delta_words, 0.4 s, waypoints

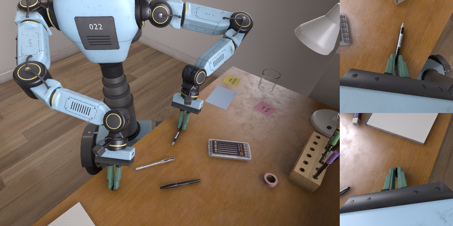R -172 635 321, -8 79 -61, -99 1 14, 9. L 55 634 573, -19 90 -39, -91 -1 42, 9. Camera 653, 1 70 71, 100 -1 0

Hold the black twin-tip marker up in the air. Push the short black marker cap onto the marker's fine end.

R right 16 up 64 away 24 tipaway 2 ccw 23 tipright 5 close 9 L right 10 up 67 near 59 tipnear 10 cw 24 tipright 5 close 9
